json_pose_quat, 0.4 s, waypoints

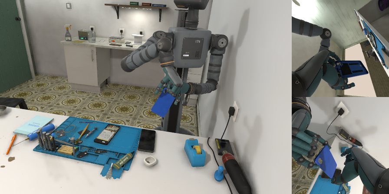R 447 -229 185, 1 -36 -93, 51 80 -30, 56, tips 15 -2 124, 15 96 125, 6 44 74, -10 40 66, -21 39 60. L 383 -197 169, 85 -53 4, 51 80 -33, 43, tips 14 -8 124, 15 -85 125, 6 -45 63, -10 -43 56, -22 -42 51. Camera 1206 -467 558, -88 17 -43, 16 99 5
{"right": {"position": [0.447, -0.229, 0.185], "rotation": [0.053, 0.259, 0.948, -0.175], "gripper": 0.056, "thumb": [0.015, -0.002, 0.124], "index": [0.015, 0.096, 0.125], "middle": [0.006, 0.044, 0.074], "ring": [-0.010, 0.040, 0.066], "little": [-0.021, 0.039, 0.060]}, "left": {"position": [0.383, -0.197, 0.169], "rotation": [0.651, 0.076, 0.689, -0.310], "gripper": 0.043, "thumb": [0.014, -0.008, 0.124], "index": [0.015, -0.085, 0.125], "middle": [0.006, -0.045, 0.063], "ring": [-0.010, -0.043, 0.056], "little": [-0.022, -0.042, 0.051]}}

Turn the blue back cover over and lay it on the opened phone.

{"right": {"position": [0.425, -0.228, 0.151], "rotation": [0.030, 0.267, 0.949, -0.165], "little": [-0.021, 0.039, 0.059]}, "left": {"gripper": 0.028, "thumb": [0.015, -0.028, 0.122], "index": [0.016, -0.065, 0.123], "middle": [0.006, -0.044, 0.062], "ring": [-0.010, -0.042, 0.056], "little": [-0.021, -0.041, 0.051]}}
